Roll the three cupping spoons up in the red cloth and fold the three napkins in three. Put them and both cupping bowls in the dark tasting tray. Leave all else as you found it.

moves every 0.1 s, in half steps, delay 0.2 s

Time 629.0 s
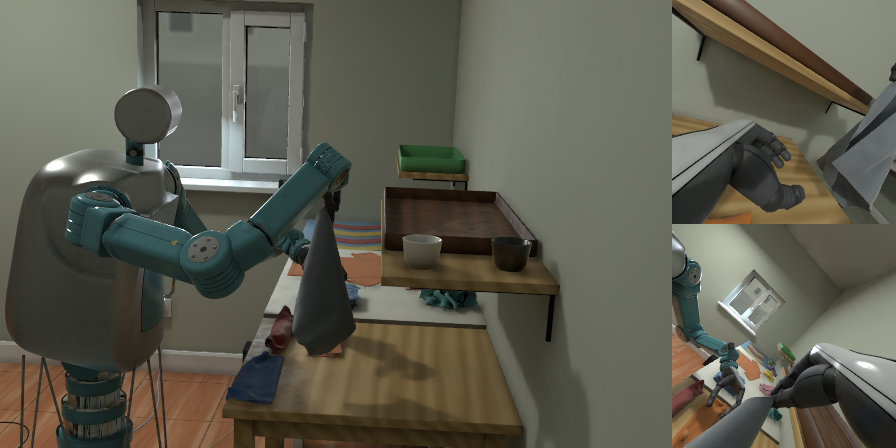C512 R499581673506585552509447584000t513542626i520550625m504548626e449594595 L496633715495537407400505507037t515479624i521427626m504427626e416645797

hold
hold
hold
hold
hold
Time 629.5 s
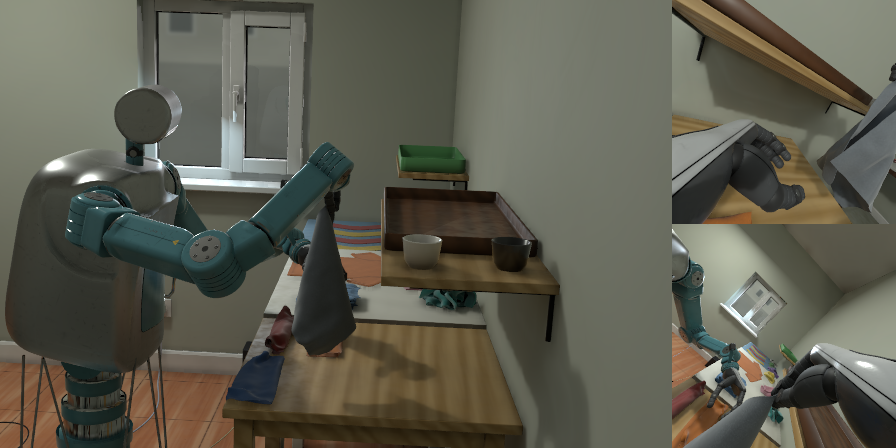C512 R499581673506585553508447584000t513542626i520550625m504548626e450594596 L496633715495537407400505507037t515479624i521427626m504427626e416645797

hold
hold
hold
hold
hold
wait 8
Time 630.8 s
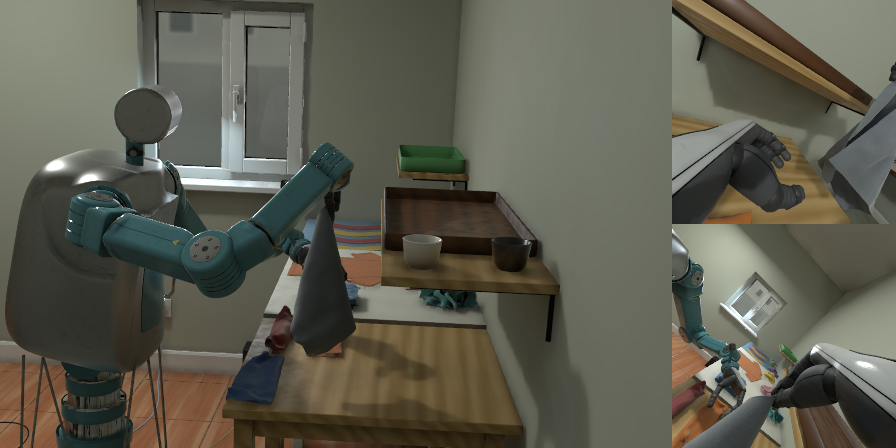C512 R499581673506585553508447585000t513542626i520550625m504548626e450594596 L496633715495537407400505507037t515479624i521427626m504427626e416645797

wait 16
L503498495500504500500t500497500i500503500m500503500
L507492489500508500500i500502500m500502500
L510490483500512502500t501490499i500506499m500504499
L509486479500514502500t500499500i500502500m500501500
L511486478502514502500t500493499i500506499m500504499
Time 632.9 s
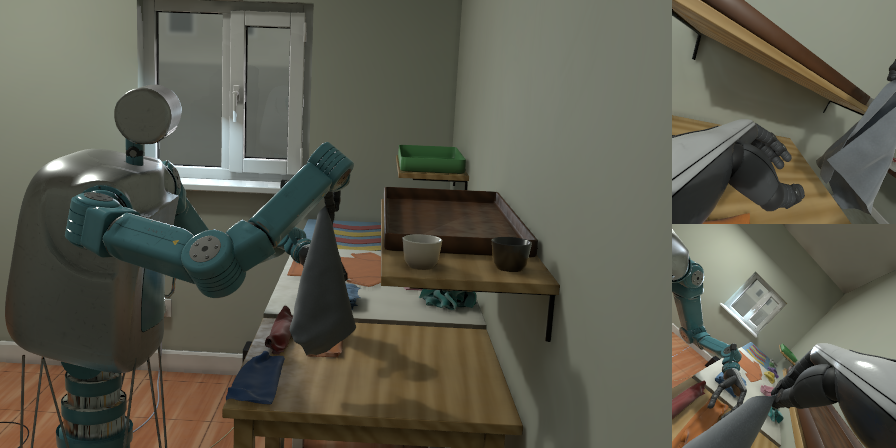C512 R499581673506585553508447585000t513542626i520550625m504548626e450594596 L496633714493537408401505510034t515477624i521429626m504429626e418644797

L511486478502514502500t499502500i500499500m500501500
L511486478500514502500i500499500
L511486478500514502500
L511484478500514502500m500499500
L511486476500516502500
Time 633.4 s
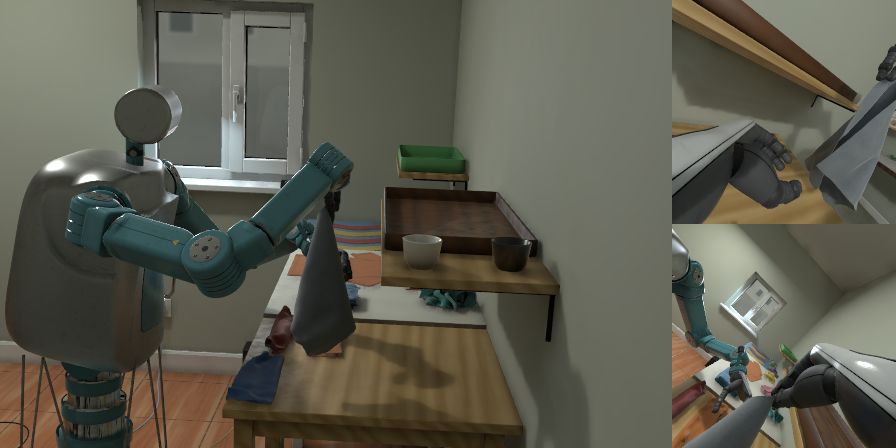C512 R499581673506585552508447585000t513542626i520550625m504548626e450594596 L499629708480538410403503523027t515474624i521432625m504432625e428642793

L511486476500516502500
L511486478500514502500
L509486481500512502500
L508488483502512502500
L506490485502510502500
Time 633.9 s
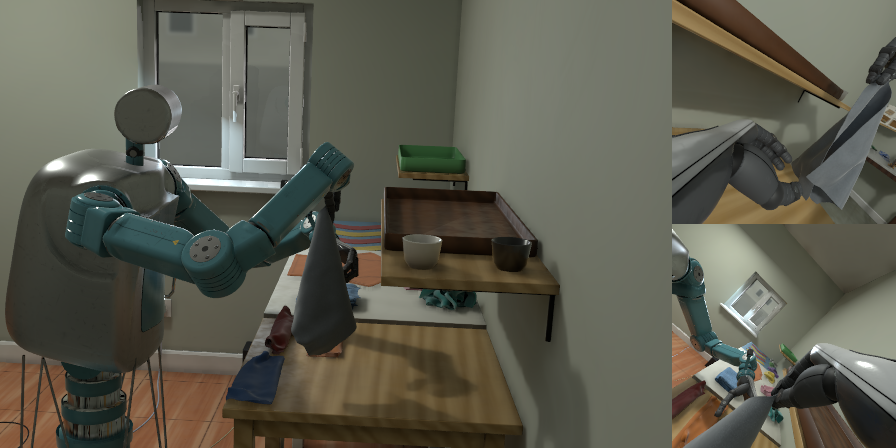C512 R499581673506585552508447585000t513542626i520550625m504548626e450594596 L501625702467537413407501536029t515475624i521432625m504431625e437638787

L505492489500506500500
L503496494500504500500
hold
L500500500
hold
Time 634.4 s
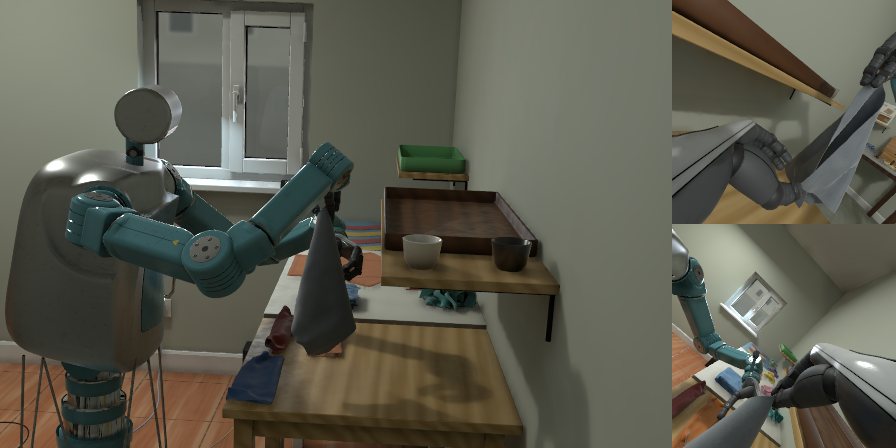C512 R499581673506585553508447585000t513542626i520550625m504548626e450594596 L502623699460538417410500543029t515475624i521432625m504431625e442635783

hold
L499500496500502500500
L499502492500504500500
L498502486502506500500
L498504484504508497500
L496504484504508497500
